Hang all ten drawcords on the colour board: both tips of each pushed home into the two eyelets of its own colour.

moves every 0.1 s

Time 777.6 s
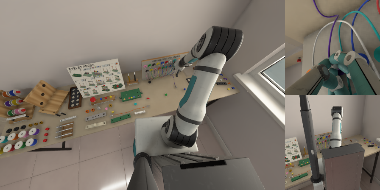C561 R582673427502582557466447578029t500528600i507495644m512514645r488518646l492495645e561548324

hold
hold
hold
hold
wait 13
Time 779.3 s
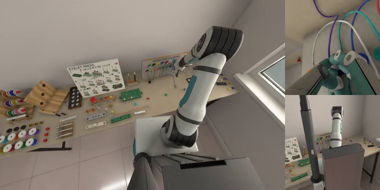C561 R582673427502582557466447578029t500528600i507495644m512514645r488518646l492495644e561548324

hold
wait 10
Rm506508500r497504500
Rm506508499r495507500
Rm506508499r494508500
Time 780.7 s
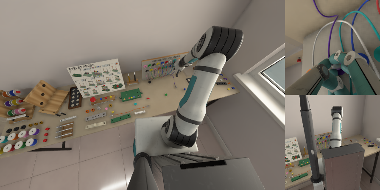C561 R582673426502582557466447578036t500528600i507495644m516520644r486521645l492496644e561548324

Rm503504500r497505500
Rm501501501r497505502
Rm500500502r498506503
hold
hold
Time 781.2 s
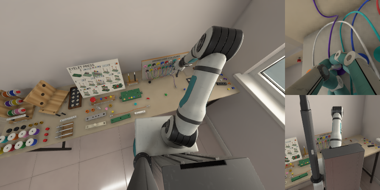C561 R582673426502582557466447578038t500528600i507496644m517521645r485521645l492496644e561548324

Rm499499500r502500501
hold
Rr503500501
Rr503502501
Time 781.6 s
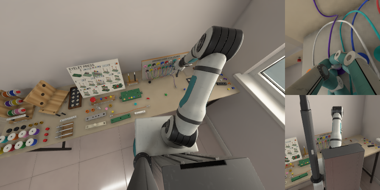C561 R582673427502582557466447577036t500528600i507496644m517520645r486521646l492496644e561548324

Rr502503500
hold
R498499505
R498498507
R497498509m500501499r497501500
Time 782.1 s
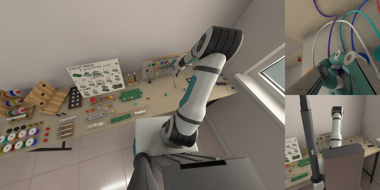C561 R582673427502582557466447578035t500528600i507495644m517519645r488520645l492495644e561548325

R496498511m500502499r495503500
R497499511m500505500r493507502
R497500512m501509502r492512504
Rm502514504r491517506
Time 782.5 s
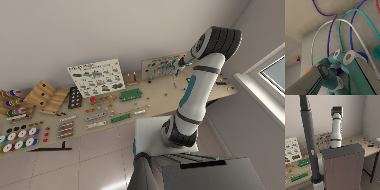C561 R582673428501582557466447577031t500528600i507493644m515516643r487516643l492493645e561548326

R498501512m503518506r491521507
R498500512
R497499513
Rm501504501r500505501
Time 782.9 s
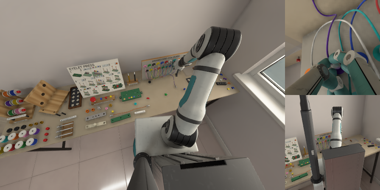C561 R582673429501582557466447577033t500528600i507494644m516517644r486518645l492494644e561548326

Rm502506501r500508501
Rm502510502r499512502
R497500511m502517504r497520505
R497500510m502523505r498524505
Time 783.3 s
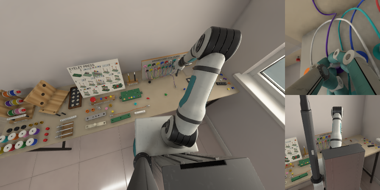C561 R582673429501582557466447577030t500528600i507492644m517515643r488515643l492492645e561548326

R497501507501499500500m500526506r499526506
R497501505503499501500
R498500503504499501500
R498498506503500500500m500500499r498501500
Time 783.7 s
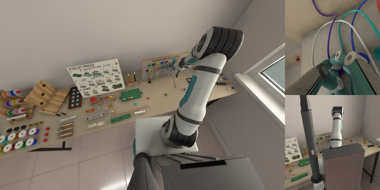C561 R582674427500580560466443575039t500528600i507497644m516523646r488523647l492498644e562548325

R496496510m500496498r497498499
R495496513m500494497r495496498
R495497513m501498499r493501500
R496499513m502503501r492506502
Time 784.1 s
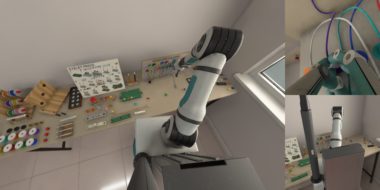C561 R582673429500580561466443575031t500528600i506492644m516514642r486515643l492492644e561548325

R497501512501499500500m503509504r493514505
R497502512
R497503512
R496502512m500509503r502511504
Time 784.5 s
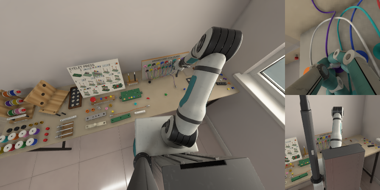C561 R582673429500579561465442574032t500528600i506492644m517515643r485516643l492492644e562549326

R496500512m500513504r504516505
Rm499518505r506519505
Rm498523505r503523505
Rm498524504r501526504
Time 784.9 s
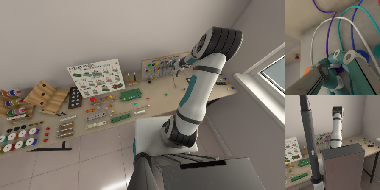C561 R582673429500579562466442574035t500528600i507493644m519517645r486518646l492493644e562548326

Rm498524503r502525503
R494500512
R495500509
R496499505
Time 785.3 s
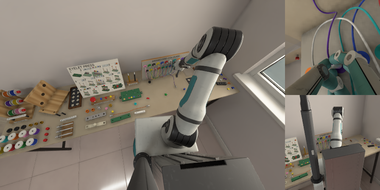C561 R582673428500579562466442574038t500528600i507496644m519520646r486521646l492496644e562548326

hold
R494497511m497497498r500499498
R493497514m495495497r500496497
R493497515m494495497r499497497
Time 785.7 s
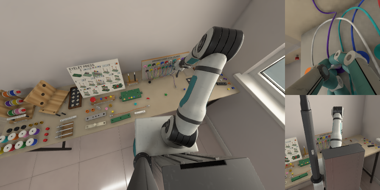C561 R582673428500579561466442574033t500528600i506494644m517517643r486517644l492494644e562548325

R494499514m494501500r499504501
R495501513m496508503r499513504
R495503513m499516505r500520506
hold
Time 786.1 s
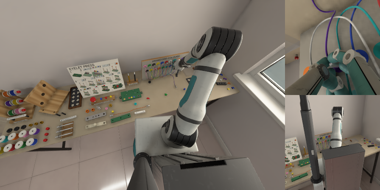C561 R582673430500579561466442574029t500528600i506492644m514514643r486514643l492492644e561549327

Rm505511503r500513505
R495501513m507515504r500517505
Rm506517504r501521505
Rm505520505r500525505
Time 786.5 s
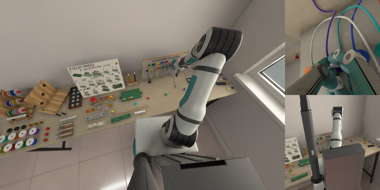C561 R582673430500579562466442574031t500528600i506492644m516515643r487516644l492492644e561549327

Rm504522505r500528505
Rm503525505
hold
R493501510500499500500
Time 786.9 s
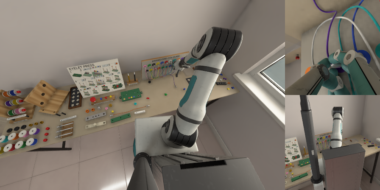C561 R582673430500579562466442574033t500528600i507494644m517517644r488518645l492494644e562549327

R493501505501499500500
R493501503502499500500
R493500504503498499500m501499500r498500500
R492499507504498498500m502495500r498496499
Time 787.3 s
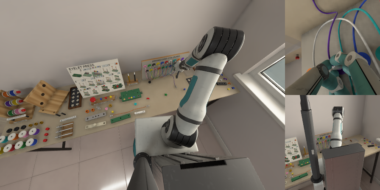C561 R582674427500576565466439572040t500528600i506498643m515523645r486524647l492498644e562548325

R492499509503498498500m504492499r498493497
R493500510502499499500m504494499r499495497
R494499511503499500500m501499499r501499498
R495499510m498504500r503505501
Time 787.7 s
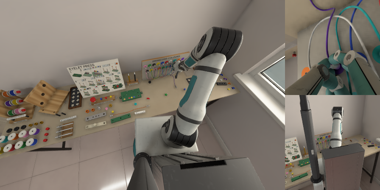C561 R581674429500574568464437569032t500528600i506494644m519514643r484514642l492494644e562549325

R495499509
R495499510
Rm497510503r503511504
Rm495515504r505516505
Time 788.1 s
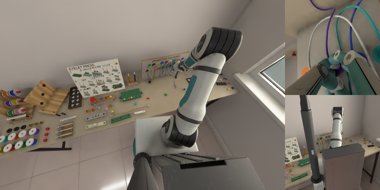C561 R581674429500573568464436568033t500528600i506494643m518515643r484515644l492494644e562549326

Rm495520504r506519505
Rm496522504r504521504
Rm497523503r504522503
Rm497523503r504522502
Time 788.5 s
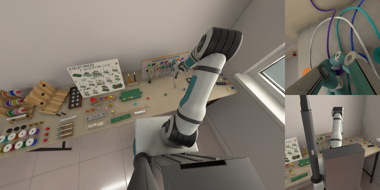C561 R581674428499573568464436568037t500528600i506497643m517520645r484520646l492497644e562549326

hold
R494497511499499500500
R494496509497500500500
R496495506495500499500
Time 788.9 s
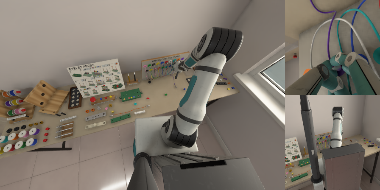C561 R581675428499575566465438570039t500528600i506499643m515522645r485522646l492499644e562549326

R497494504494500499500m501498500r502499499
R498494503494501500500m503495499r502497498
R499494500495502500500m504492498r501496498
R501496498496501499500m504495499
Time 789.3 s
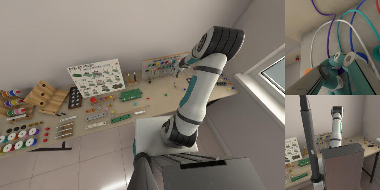C561 R582673426501580560466444576034t500528600i505497643m519517644r488519644l493497643e562547323

Rm501500500r498502501
Rm498503501r496505503
Rm497505501r498503502
Rr498505502
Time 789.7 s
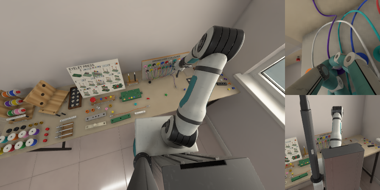C561 R582673426501581559465445576036t500528600i504498643m517519645r486521646l494498643e561547323

Rr499505501
Ri506498501m499502502r497507501l493498503
Ri511496502r496507501l491497503
Rr495507501
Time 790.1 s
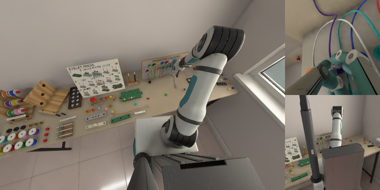C561 R582673426501581559465445576039t500528600i511495644m516522647r485522645l488496645e561547323

Ri508498502r495507501
Rl498499501
Ri501500501r497507503
Rr498507503
Rr500507504
Rr501506504
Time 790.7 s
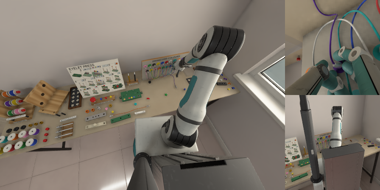C561 R582673426501581559465445576039t500528600i516494646m516522647r484523647l484495647e561547323

Rr502505503
Rr502505501
Rr503504498
R499501499499500500500r501505497
Rr500506498
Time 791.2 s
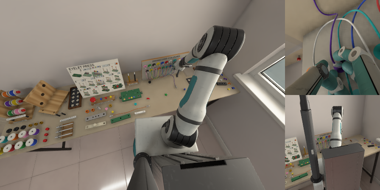C561 R583673426501581559466445576038t500528600i516494646m516521647r485522645l484495647e561547323

Rr499506498
R500499497m500499500
R502495487r498506502
R504491477500501501500m499500500r497505505
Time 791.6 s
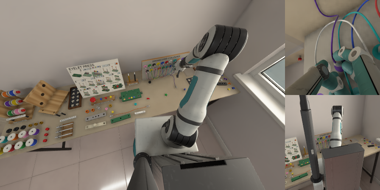C561 R583671423501581559466445576041t500528600i516494646m516521647r484527645l484495647e561546321

R507485471499508504500m500501500r499498503
R508482473497514508500i500501501r501495501
R507483480497517510500r502494500
R506485487498518511500
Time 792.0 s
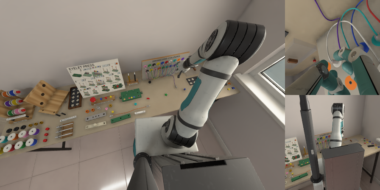C561 R586664413503583556489445583039t500528600i516495646m516522647r484523647l484495647e561539313

R505486490499518511500
R505487489499519509500
R505486487498520508500
R505487487498519507500
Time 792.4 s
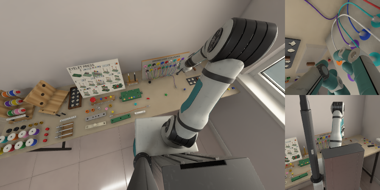C561 R589658409507585552521447582038t500528600i516495646m516522647r485522647l484495647e559535307

R504490486499517505500
R503492486498516504500
R503492486498516503500
R503491485497516503500
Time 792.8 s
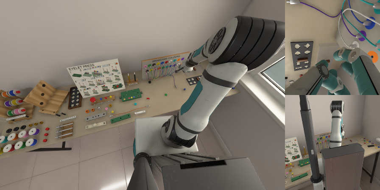C561 R590655403515587547543451576038t500528600i516495646m516522647r485522647l484495647e556533302

R503491483497517503500
R504491482497518502500
R504491479495521502500
R505489475494525503500
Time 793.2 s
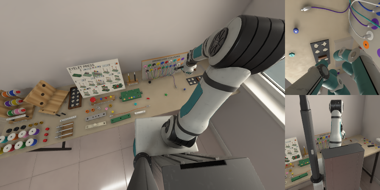C561 R592651394524590536565458563038t500528600i516495646m516522647r485522647l484495647e554530297

R505490473493528504500
R504492474493528505500
R504496478493528505500
R504500482494529505500
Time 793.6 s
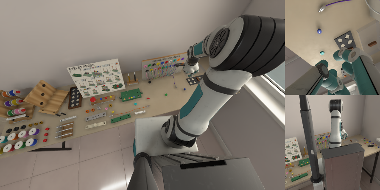C561 R594649383528595515589468534038t500528600i516495646m516522647r485522647l484495647e553529295

R502506487495529506500
R501509491496529507500
R501514495498529507500
R501517499499529507500
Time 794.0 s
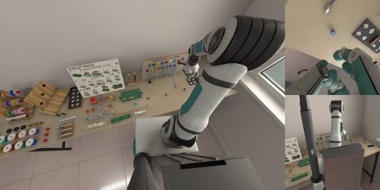C561 R595654380522598499597478493038t500528600i516495646m516522647r485522647l484495647e555532301

R500521503500529506500
R498524507501529506500
R498527510502528506500
R498530512503528505500
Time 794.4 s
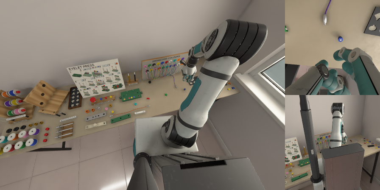C561 R594665383511599493586487451038t500528600i516495646m516522647r485522647l484495647e560538311

R497531513504527504500
R497531514504527504500
R497529512504525503500
R498525510504521502500
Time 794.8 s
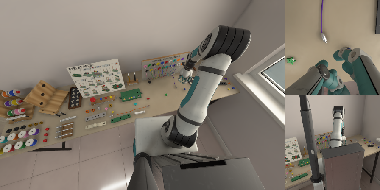C561 R592679389503600495561494421038t500528600i516495646m516522647r485522647l484495647e564546321

R498519508504517502500
R499515505503513502500
R500509503502508501500
hold
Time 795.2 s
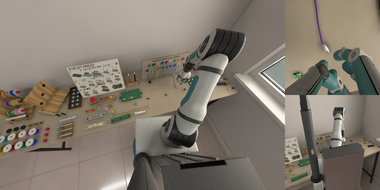C561 R591685392500600498547498412038t500528600i516495646m516522647r485522647l484495647e566550325

hold
R493507501501502499500
R487516504500505499500
R485522505500506500500
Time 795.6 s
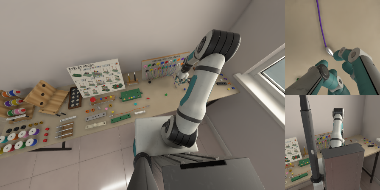C561 R588690393501600498543498410038t500528600i516495646m516522647r485522647l484495647e565552327

R486524505501506500500
R490525502500504500500
R495524500500502500500
R498519499
